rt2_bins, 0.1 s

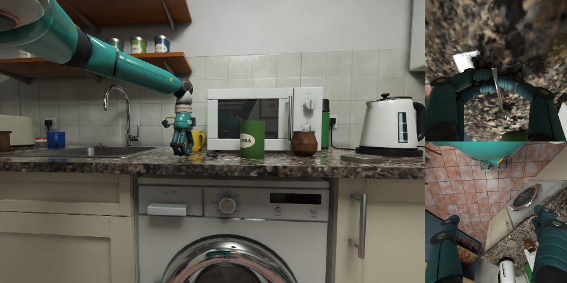R 304 16 390, 0 0 -100, 0 100 0, 126, tips 0 -75 146, 12 74 147, -12 74 147. L 443 548 5, 2 -3 -100, 84 54 0, 5, tips 0 11 129, 12 -16 130, -12 -8 130. Camera 157 69 82, 65 76 -5, 76 -65 0

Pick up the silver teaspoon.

0 128 128 128 128 128 128 0 128 128 128 128 128 128 128 128 128 128 128 132 128 128 128 249 128 128 128 128 128 128 128 128 128
